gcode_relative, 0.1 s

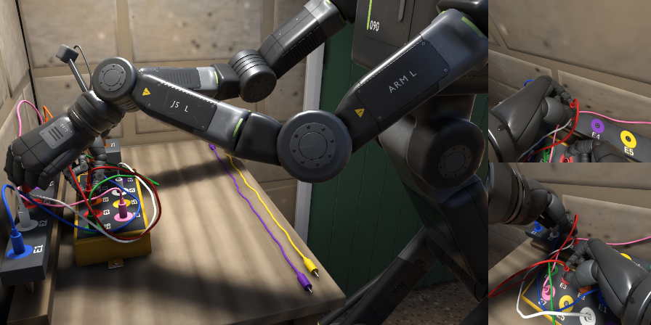R 607 7 104, -17 57 -80, 96 30 0, 3, tips 15 34 124, 16 58 126, 7 45 64, -10 42 57, -22 41 51. L 689 50 151, 44 -41 -80, -68 -73 0, 1, tips 14 -36 124, 16 -59 125, 7 -45 63, -10 -43 56, -22 -42 51. Base. Camera 465 724 460, -18 -90 -41, -98 19 2

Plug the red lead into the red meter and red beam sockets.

T1 G91 G1 X0.0 Y0.0 Z0.0 A0.0 B0.0 C0.0 S0.0
T2 G91 G1 X0.0 Y0.0 Z0.0 A0.0 B0.0 C0.0 S0.2
